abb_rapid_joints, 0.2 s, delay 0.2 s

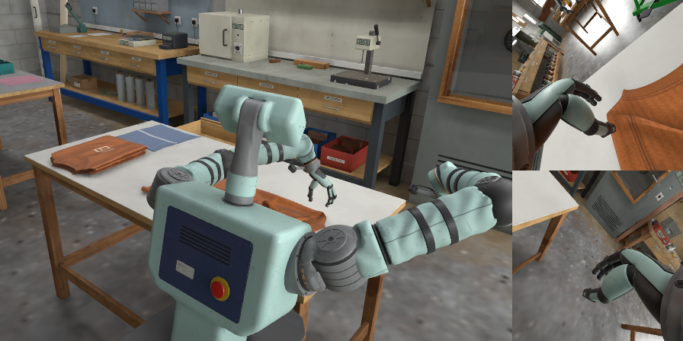R joints 126 77 -117 98 -108 54 -142, 617 -294 949, -5 0 -100, 100 -3 -5, 30, tips 12 18 105, 18 61 105, 3 60 105. L joints 88 39 -56 54 124 -85 -23, 664 110 873, -2 7 -100, -25 97 8, 47, tips 13 -9 105, 17 -68 106, 3 -69 105. Torso joints 161. Base. Camera -557 -521 1575, 73 55 -40, 61 -79 3
T_ROB_R: MoveAbsJ [125.9,77.0,-117.3,98.0,-108.5,54.2,-141.9], vmax, fine, tool0;
T_ROB_R: g_MoveTo 29.8;
T_ROB_R: Set_thumb [12.5,18.2,104.6];
T_ROB_R: Set_index [17.7,60.8,105.1];
T_ROB_R: Set_middle [3.2,60.4,105.3];
T_ROB_L: MoveAbsJ [87.6,38.9,-55.7,54.3,123.7,-85.0,-22.6], vmax, fine, tool0;
T_ROB_L: g_MoveTo 47.3;
T_ROB_L: Set_thumb [13.0,-8.7,104.6];
T_ROB_L: Set_index [17.4,-68.4,105.5];
T_ROB_L: Set_middle [3.5,-68.7,105.4];
Set_torso [161.2];
Set_base [0.0,0.0,0.0];

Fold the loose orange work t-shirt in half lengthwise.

T_ROB_R: g_MoveTo 30.0;
T_ROB_R: Set_thumb [12.8,18.3,104.5];
T_ROB_R: Set_index [17.6,60.5,105.1];
T_ROB_R: Set_middle [3.3,60.5,105.3];
T_ROB_L: MoveAbsJ [90.1,34.5,-55.8,46.2,124.9,-88.4,-26.1], vmax, fine, tool0;
T_ROB_L: g_MoveTo 26.4;
T_ROB_L: Set_thumb [13.5,-19.2,103.6];
T_ROB_L: Set_index [17.4,-61.4,105.0];
T_ROB_L: Set_middle [3.5,-63.7,105.0];
Set_base [0.0,-0.1,0.0];
